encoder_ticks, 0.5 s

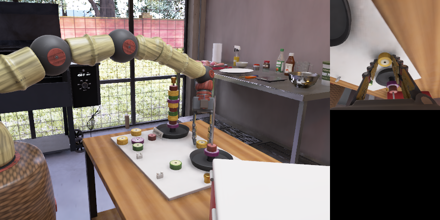R joints -6 67 7 40 -18 84 137, 788 -3 42, -26 -34 -90, 81 -58 -1, 45. Torso joints 304. Camera 117 -834 487, 49 82 -29, 86 -51 1
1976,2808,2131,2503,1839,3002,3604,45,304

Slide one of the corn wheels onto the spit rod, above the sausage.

1977,2777,2132,2520,1840,3009,3600,37,304
